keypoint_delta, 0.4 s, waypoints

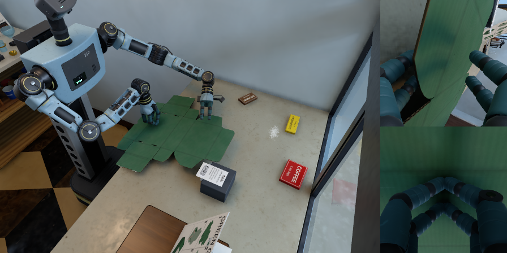R -187 1008 969, 18 98 -9, 45 0 89, 0, tips 18 -4 130, 19 7 130, -19 5 130, -19 -5 130. L 79 972 953, -8 47 -88, -4 -88 -47, 59, tips 19 38 131, 19 -37 131, -19 -38 131, -19 38 131. Base. Camera 1024, 0 73 68, 100 0 0

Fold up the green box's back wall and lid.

R500501500501501499501501499t500513494i500481491m500483491r500517491 L498500497500496497500504501t500500500i500500500m500499500r500500500 B500500500
